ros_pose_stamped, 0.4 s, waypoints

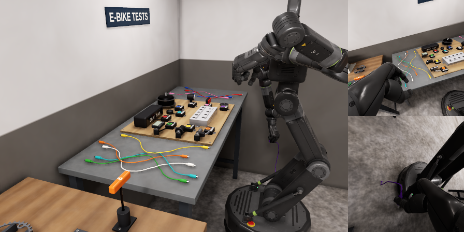R 25 -410 525, 35 -16 -92, -69 63 -37, 0, tips 41 40 122, 21 50 122, 6 44 73, -10 40 65, -21 39 59. L 124 621 1209, 4 -43 -90, -100 -9 0, 10, tips 15 -29 125, 15 -64 126, 6 -44 74, -10 -40 66, -21 -39 60. Base. Camera 21 1519 1421, 35 -87 -35, -93 -36 -2
right_pose: {position: {x: 0.0248, y: -0.4099, z: 0.5251}, orientation: {x: -0.405, y: 0.893, z: -0.146, w: 0.129}}
right_gripper: {position: 0.0000}
right_thumb: {thumb_x: 0.0408, thumb_y: 0.0400, thumb_z: 0.1221}
right_index: {index_x: 0.0211, index_y: 0.0498, index_z: 0.1223}
right_middle: {middle_x: 0.0059, middle_y: 0.0437, middle_z: 0.0727}
right_ring: {ring_x: -0.0100, ring_y: 0.0400, ring_z: 0.0650}
right_little: {little_x: -0.0211, little_y: 0.0391, little_z: 0.0590}
left_pose: {position: {x: 0.1235, y: 0.6210, z: 1.2087}, orientation: {x: 0.720, y: -0.659, z: 0.162, w: 0.147}}
left_gripper: {position: 0.0101}
left_thumb: {thumb_x: 0.0149, thumb_y: -0.0289, thumb_z: 0.1246}
left_index: {index_x: 0.0155, index_y: -0.0643, index_z: 0.1257}
left_middle: {middle_x: 0.0061, middle_y: -0.0438, middle_z: 0.0744}
left_ring: {ring_x: -0.0100, ring_y: -0.0401, ring_z: 0.0663}
left_little: {little_x: -0.0213, little_y: -0.0392, little_z: 0.0597}
base: {forward: 0.0000, left: 0.0000, turn_left: 0.000}

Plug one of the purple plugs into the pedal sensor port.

right_pose: {position: {x: 0.0244, y: -0.4107, z: 0.5257}, orientation: {x: -0.405, y: 0.893, z: -0.146, w: 0.129}}
right_thumb: {thumb_x: 0.0317, thumb_y: 0.0461, thumb_z: 0.1216}
right_index: {index_x: 0.0209, index_y: 0.0461, index_z: 0.1207}
right_middle: {middle_x: 0.0058, middle_y: 0.0437, middle_z: 0.0726}
right_ring: {ring_x: -0.0101, ring_y: 0.0399, ring_z: 0.0645}
right_little: {little_x: -0.0215, little_y: 0.0392, little_z: 0.0594}
left_pose: {position: {x: 0.1235, y: 0.6210, z: 1.2098}, orientation: {x: 0.720, y: -0.659, z: 0.163, w: 0.147}}
left_gripper: {position: 0.0103}
left_index: {index_x: 0.0149, index_y: -0.0645, index_z: 0.1258}
left_middle: {middle_x: 0.0061, middle_y: -0.0437, middle_z: 0.0744}
left_little: {little_x: -0.0206, little_y: -0.0393, little_z: 0.0592}
base: {forward: 0.0001, left: 0.0002, turn_left: 0.000}
